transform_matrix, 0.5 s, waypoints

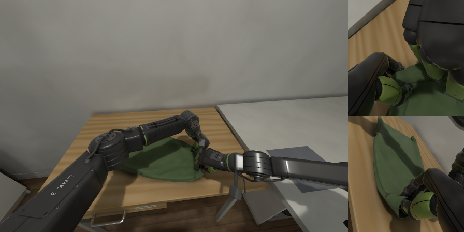R 361 -154 833, 15 15 -98, 66 72 21, 0, tips 17 47 121, 19 60 126, 5 54 124, -13 51 122, -27 53 109. L 472 -166 798, -4 25 -97, -17 95 25, 0, tips 17 -44 121, 21 -60 125, 4 -58 124, -13 -55 122, -28 -56 109. Base. Head -6 38. Camera 108 -12 1326, 79 -8 -61, -11 -99 0
right matrix: -0.733 0.664 0.147 0.361 0.680 0.718 0.150 -0.154 -0.006 0.210 -0.978 0.833; gripper: 0.000; thumb: 0.017 0.047 0.121; index: 0.019 0.060 0.126; middle: 0.005 0.054 0.124; ring: -0.013 0.051 0.122; little: -0.027 0.053 0.109
left matrix: -0.985 -0.168 -0.041 0.472 -0.173 0.952 0.251 -0.166 -0.003 0.254 -0.967 0.798; gripper: 0.000; thumb: 0.017 -0.044 0.121; index: 0.021 -0.060 0.125; middle: 0.004 -0.058 0.124; ring: -0.013 -0.055 0.122; little: -0.028 -0.056 0.109
base: 0.000 0.000 0.000
head: -0.107 0.655

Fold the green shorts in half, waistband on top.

right matrix: -0.738 0.661 0.134 0.362 0.675 0.726 0.135 -0.147 -0.008 0.190 -0.982 0.850; thumb: 0.019 0.066 0.111; index: 0.020 0.040 0.118; middle: 0.005 0.048 0.121; little: -0.027 0.052 0.109
left matrix: -0.986 -0.161 -0.034 0.474 -0.164 0.958 0.237 -0.154 -0.005 0.239 -0.971 0.817; thumb: 0.019 -0.065 0.111; index: 0.020 -0.042 0.118; middle: 0.005 -0.051 0.121; ring: -0.013 -0.054 0.122; little: -0.028 -0.055 0.109
